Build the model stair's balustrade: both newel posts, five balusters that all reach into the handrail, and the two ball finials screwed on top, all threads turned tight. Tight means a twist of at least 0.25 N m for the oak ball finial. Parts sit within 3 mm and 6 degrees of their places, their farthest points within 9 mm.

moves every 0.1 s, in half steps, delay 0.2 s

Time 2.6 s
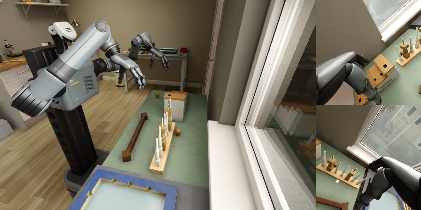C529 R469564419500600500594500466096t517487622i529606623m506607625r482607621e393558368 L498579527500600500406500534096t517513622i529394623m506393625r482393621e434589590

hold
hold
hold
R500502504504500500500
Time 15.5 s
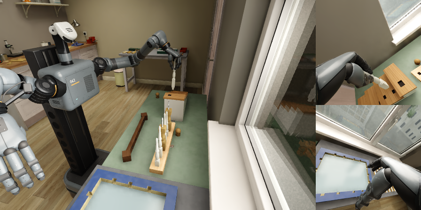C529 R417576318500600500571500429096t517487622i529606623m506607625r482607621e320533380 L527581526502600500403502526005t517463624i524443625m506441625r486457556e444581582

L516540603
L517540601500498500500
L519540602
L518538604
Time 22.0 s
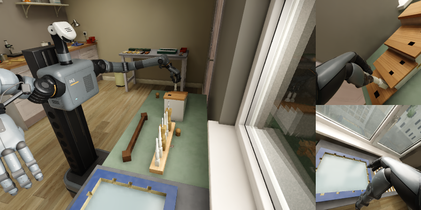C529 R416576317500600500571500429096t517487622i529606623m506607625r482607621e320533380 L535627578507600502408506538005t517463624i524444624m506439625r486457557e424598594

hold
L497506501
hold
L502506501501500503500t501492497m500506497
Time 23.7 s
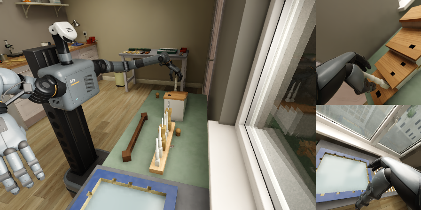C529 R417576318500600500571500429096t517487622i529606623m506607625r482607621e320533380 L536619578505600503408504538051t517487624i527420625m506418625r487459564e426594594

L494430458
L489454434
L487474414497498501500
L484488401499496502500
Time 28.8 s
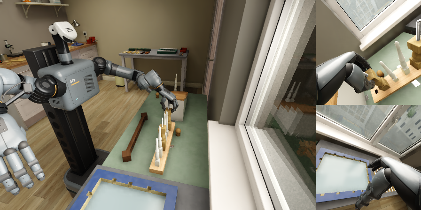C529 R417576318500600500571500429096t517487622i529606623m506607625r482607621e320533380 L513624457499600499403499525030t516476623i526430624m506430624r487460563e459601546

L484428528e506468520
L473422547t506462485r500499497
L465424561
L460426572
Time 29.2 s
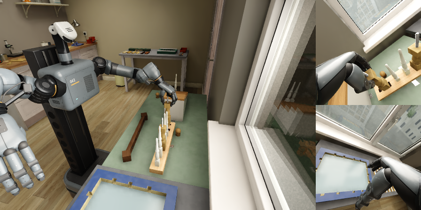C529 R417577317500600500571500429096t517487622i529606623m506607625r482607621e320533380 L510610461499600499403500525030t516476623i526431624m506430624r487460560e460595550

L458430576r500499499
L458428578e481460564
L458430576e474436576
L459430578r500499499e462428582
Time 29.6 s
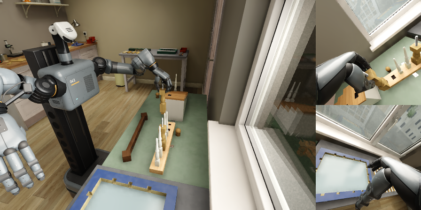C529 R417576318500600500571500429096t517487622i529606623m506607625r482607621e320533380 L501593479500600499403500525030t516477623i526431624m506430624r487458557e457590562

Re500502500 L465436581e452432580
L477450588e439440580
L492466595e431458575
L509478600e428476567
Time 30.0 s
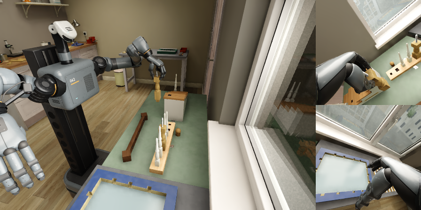C529 R417577318500600500571500429096t517487622i529606623m506607625r482607621e320533380 L494581494500600499403500525030t516477623i526431624m506430624r486457557e447576580

L519490606e430494557
L525496609e439514545
L525498609
L525500609
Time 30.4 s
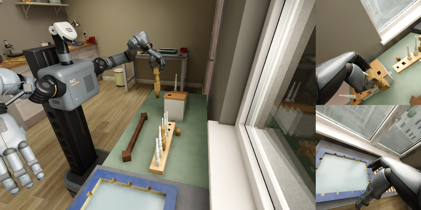C529 R417576318500600500571500429096t517487622i529606623m506607625r482607621e320533380 L497578516499600499403499526030t516477623i526431624m506430624r486457556e432574593

L527500610
L527500610
L525500609
L525500609
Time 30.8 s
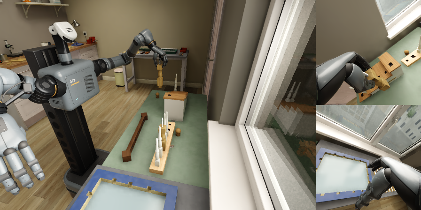C529 R417576318500600500571500429096t517487622i529606623m506607625r482607621e320533380 L503578539499600499403499526030t516477623i526431624m506430624r486457556e426584596

L527498608
L527500608
L526500607
L525502603
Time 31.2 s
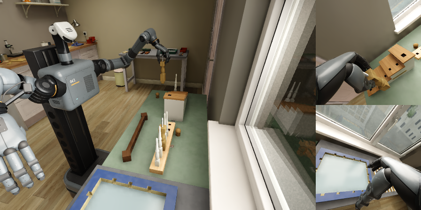C529 R417576318500600500571500429096t517487622i529606623m506607625r482607621e320533380 L509577562499600500403499525030t516477623i526431624m506430624r486457556e424588597

L528506597501500498500
L536520583
L545536563
L555554539
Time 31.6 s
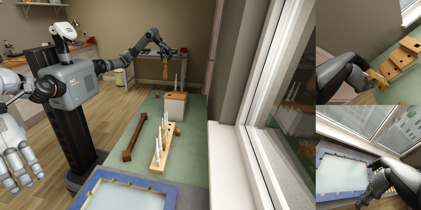C529 R417576318500600500571500429096t517487622i529606623m506607625r482607621e320533380 L515579584499600499403500526030t516477623i526431624m506430624r486457556e424586597

L563570521
L567580507
L565584502
L556580500
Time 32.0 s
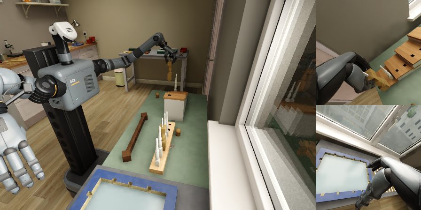C529 R417576318500600500571500429096t517487622i529606623m506607625r482607621e320533380 L527592592499600500403499526030t516477623i526431624m506430624r486457556e429587594

L546572498501502498500
L530556496
L517540496
L505526498
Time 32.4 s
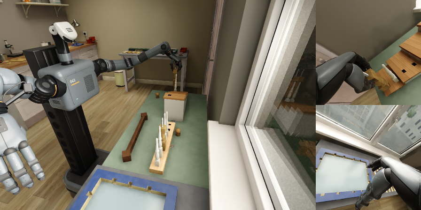C529 R417576318500600500571500429096t517487622i529606623m506607625r482607621e320533380 L539608593499600500404499527030t516477623i526431624m506430624r486457556e434591589

L501514498
L501506498
hold
Lt507462484
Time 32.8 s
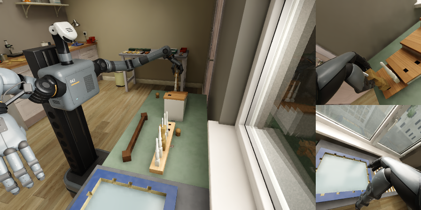C529 R417576318500600500571500429096t517487622i529606623m506607625r482607621e320533380 L540614593500600500404500527030t516477623i526431624m506430624r486457556e434593589

L498498499
hold
hold
hold
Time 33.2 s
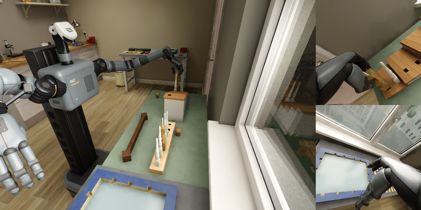C529 R417576318500600500571500429096t517487622i529606623m506607625r482607621e320533380 L540614593500600500404500527029t518476623i526430625m506431624r486457556e434593589

hold
L498506499
L498512499
L498514499t504463485
L500510500
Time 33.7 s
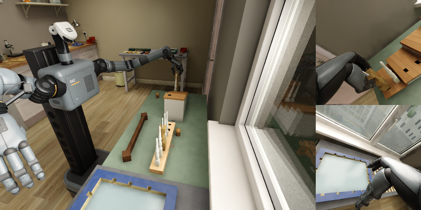C529 R417576318500600500571500429096t517487622i529606623m506607625r482607621e320533380 L540615593500600500404500527029t518476623i526430625m506431624r486457556e433594589

L500510500
L500508500
L498504499
hold
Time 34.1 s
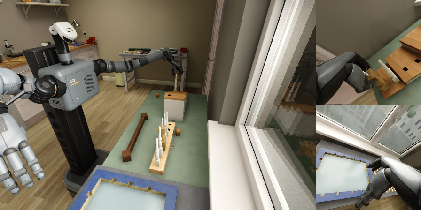C529 R417576318500600500571500429096t517487622i529606623m506607625r482607621e320533380 L540618593500600500404500527029t518476623i526430625m506431624r486457556e433595589

hold
hold
Lt503462485
hold
hold
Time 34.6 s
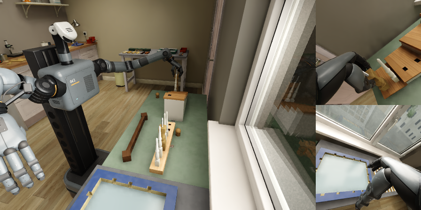C529 R417576318500600500571500429096t517487622i529606623m506607625r482607621e320533380 L540618593500600500404500527029t518476623i526430625m506431624r486457556e433595589

L501500503
L501504503
L503508503
L503512503
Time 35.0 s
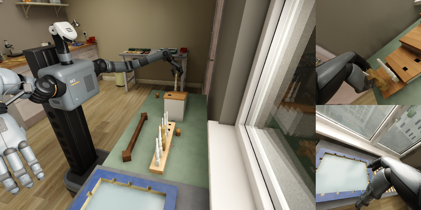C529 R417576318500600500571500429096t517487622i529606623m506607625r482607621e320533380 L540618593500600500404500526029t517476623i526430625m506431624r486457556e433595589

L503516503
L501520503
L502524501
L502528501
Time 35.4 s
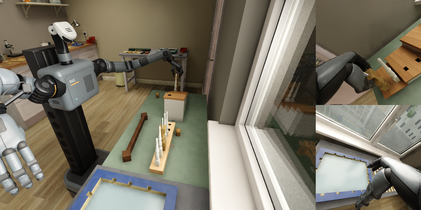C529 R416576317500600500571500429096t517487622i529606623m506607625r482607621e320533380 L540618593500600500404500527029t517476623i526430625m506431624r486457556e433595589

L501530503
L501534503
L504504502
hold
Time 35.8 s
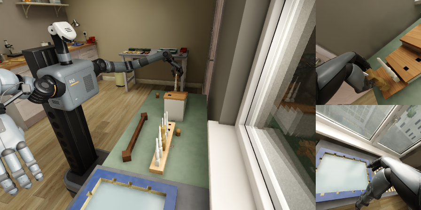C529 R416577317500600500571500429096t517487622i529606623m506607625r482607621e320533380 L540619593501600500404501527029t517476623i526430625m506430624r486457556e433596588

hold
hold
hold
L500502500
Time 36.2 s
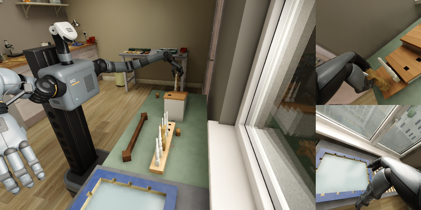C529 R417576318500600500571500429096t517487622i529606623m506607625r482607621e320533380 L541619593500600500404500527030t517476623i526430625m506430625r486457556e434595588

L499502502
L497504501
L498508499
L498512499
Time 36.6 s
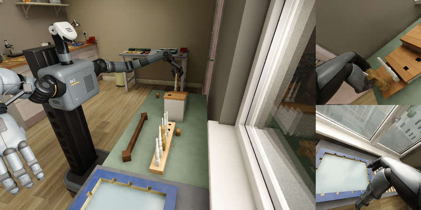C529 R417576318500600500571500429096t517487622i529606623m506607625r482607621e320533380 L540619593500600500404500527029t517476623i526430625m506430625r486457556e433595589

L498518499
L500522500
L502526501
L501532503
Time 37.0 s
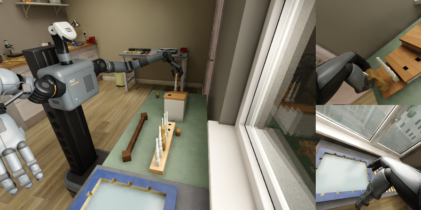C529 R416576317500600500571500429096t517487622i529606623m506607625r482607621e320533380 L540619593501600500404501527029t517476623i526430625m506430624r486457556e433596589

L501536503
L503540503
L503540503
L503540503
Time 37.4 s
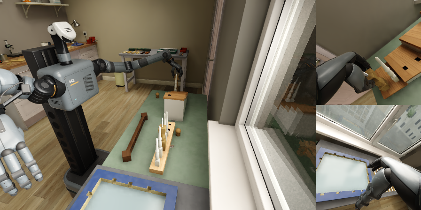C529 R416577317500600500571500429096t517487622i529606623m506607625r482607621e320533380 L540621593501600500404501527029t517476623i526430625m506430624r486457556e433597589

L501538503
L500538504
L500540504
L500546504
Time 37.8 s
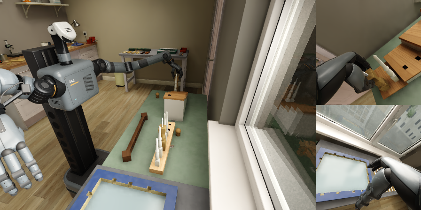C529 R416577317500600500571500429096t517487622i529606623m506607625r482607621e320533380 L540623593502600500404501527029t517476623i526430624m506430624r486457556e432597589

L501550503
L501554503
L500558504
L500560504
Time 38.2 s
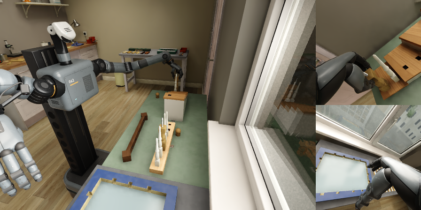C529 R415577317500600500571500429096t517487622i529606623m506607625r482607621e320533380 L540623593503600500404502526029t516476623i526430624m506431624r486457556e432598588

L501554503
L501550503
L500552504
L500558504
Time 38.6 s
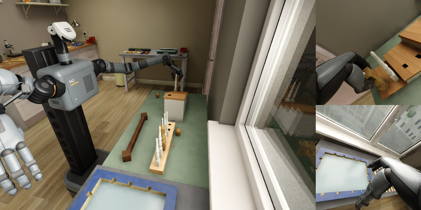C529 R415576317500600500571500429096t517487622i529606623m506607625r482607621e320533380 L540626593503600500404502526029t516476623i526431624m506431624r486457556e432599588

L500562504
L500558504
L501548503
L499552502
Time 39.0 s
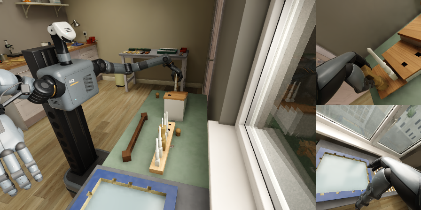C529 R416576317500600500571500429096t517487622i529606623m506607625r482607621e320533380 L540629593501600500404501526025t516475623i525433624m506434624r486457556e432600588

L501556503
L501562503
L508510506499500502500
hold
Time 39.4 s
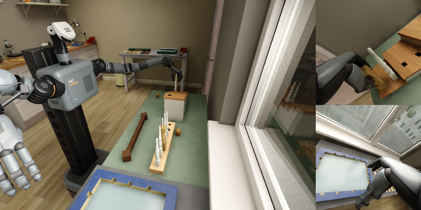C529 R415577317501600500571500429096t517487622i529606623m506607625r482607621e320533380 L540629593501600500404501526025t516475623i525433624m506434624r486457556e432600588

hold
hold
hold
hold
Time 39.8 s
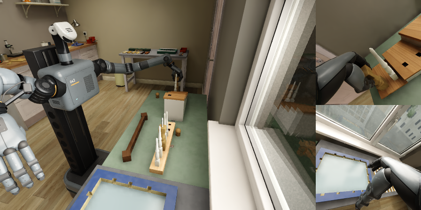C529 R416576317500600500571500429096t517487622i529606623m506607625r482607621e320533380 L541629593500600500404500526025t517475623i525433624m506434624r486457556e433600587

L504510502t504465486m500515493
Lt502482495i499508498m500507497
Lt500501500i500500501m500501500
Li500499500m500499500
L503508503t500501500i500499500m500498500
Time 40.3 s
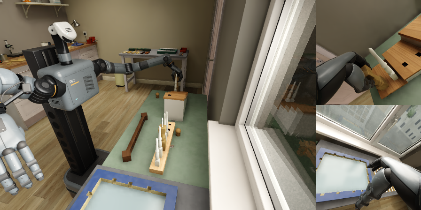C529 R416576317500600500571500429096t517487622i529606623m506607625r482607621e320533380 L541629593500600500404500526027t517476623i525433624m506434624r486457556e433600588

Lt500500499i500498499m500498499
L501506503t500501500i500497500m500497500
Lt500507500i501491500m500490500r500501504
L502504501t500508500i501491500m500490500r500501505
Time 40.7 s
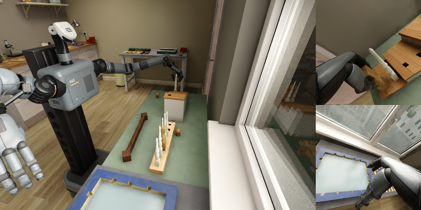C529 R416576317500600500571500429096t517487622i529606623m506607625r482607621e320533380 L541629593501600500404501526032t517480623i526431624m506431624r486457556e432600588

L502502501t500506500m500493500r500501505
L502496501t500502500r500501505
L501480503t500499500r500501505
L499458502r500501504
